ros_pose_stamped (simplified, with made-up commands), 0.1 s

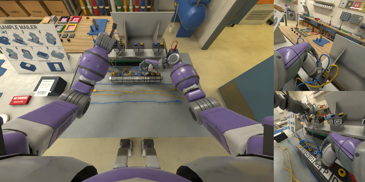R 513 -25 63, -36 66 -67, 88 47 0, 2, tips 18 34 106, 18 58 108, 7 45 63, -11 44 56. L 686 140 176, 63 -43 -64, -57 -82 0, 2, tips 18 -35 107, 18 -59 108, 7 -45 63, -10 -44 56. Base. Head 0 63. Camera 118 0 559, 45 0 -89, 0 -100 0
right_pose: {position: {x: 0.5132, y: -0.0253, z: 0.0632}, orientation: {x: -0.469, y: -0.783, z: -0.208, w: 0.352}}
right_gripper: {position: 0.0025}
right_thumb: {thumb_x: 0.0180, thumb_y: 0.0339, thumb_z: 0.1065}
right_index: {index_x: 0.0184, index_y: 0.0578, index_z: 0.1077}
right_middle: {middle_x: 0.0066, middle_y: 0.0450, middle_z: 0.0627}
right_ring: {ring_x: -0.0108, ring_y: 0.0437, ring_z: 0.0557}
left_pose: {position: {x: 0.6865, y: 0.1397, z: 0.1765}, orientation: {x: 0.865, y: -0.269, z: 0.405, w: 0.125}}
left_gripper: {position: 0.0023}
left_thumb: {thumb_x: 0.0180, thumb_y: -0.0345, thumb_z: 0.1065}
left_index: {index_x: 0.0182, index_y: -0.0585, index_z: 0.1078}
left_middle: {middle_x: 0.0066, middle_y: -0.0450, middle_z: 0.0628}
left_ring: {ring_x: -0.0102, ring_y: -0.0437, ring_z: 0.0559}
base: {forward: 0.0000, left: 0.0000, turn_left: 0.000}
head: {pan: 0.001, tilt: 1.100}

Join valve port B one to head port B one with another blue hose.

right_pose: {position: {x: 0.5122, y: -0.0253, z: 0.0613}, orientation: {x: -0.469, y: -0.783, z: -0.208, w: 0.352}}
right_gripper: {position: 0.0000}
right_thumb: {thumb_x: 0.0205, thumb_y: 0.0584, thumb_z: 0.0910}
right_index: {index_x: 0.0228, index_y: 0.0368, index_z: 0.0927}
right_middle: {middle_x: 0.0066, middle_y: 0.0450, middle_z: 0.0637}
right_ring: {ring_x: -0.0098, ring_y: 0.0427, ring_z: 0.0567}
left_pose: {position: {x: 0.6865, y: 0.1392, z: 0.1750}, orientation: {x: 0.865, y: -0.268, z: 0.405, w: 0.125}}
left_gripper: {position: 0.0000}
left_thumb: {thumb_x: 0.0205, thumb_y: -0.0560, thumb_z: 0.0930}
left_index: {index_x: 0.0227, index_y: -0.0390, index_z: 0.0947}
left_middle: {middle_x: 0.0066, middle_y: -0.0450, middle_z: 0.0638}
left_ring: {ring_x: -0.0102, ring_y: -0.0427, ring_z: 0.0564}
head: {pan: 0.003, tilt: 1.097}
